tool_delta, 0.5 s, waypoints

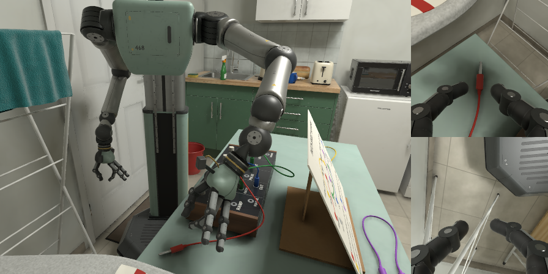R -489 654 1091, -5 99 -13, 100 5 0, 25, tips 0 -22 145, 23 102 129, 0 20 147, -23 102 129. L -29 389 479, -64 71 -29, -41 0 91, 25, tips 0 22 145, 23 -102 130, 0 -21 147, -23 -102 129. Base. Camera 1281, 1 36 93, 100 -1 0

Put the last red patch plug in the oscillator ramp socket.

R500500500500500500501t500500500i500500500m500501500r500500500 L474501562500500500500t500500500i500500500m500500500r500501500 B500500500
